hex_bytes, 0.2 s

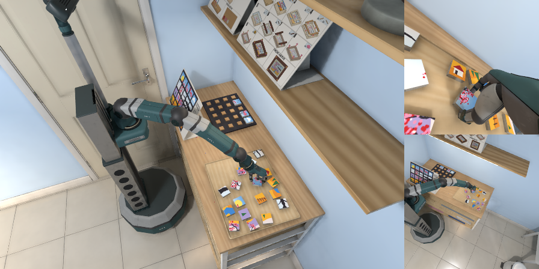R 240 1203 674, -2 99 -13, 98 -1 -21, 30, tips 15 16 124, 15 77 125, 6 45 67. Base. Camera 1227, -4 76 65, 100 6 0

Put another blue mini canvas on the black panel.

80E7F57FF7595D6569DA0800800800800800800800800800800800800
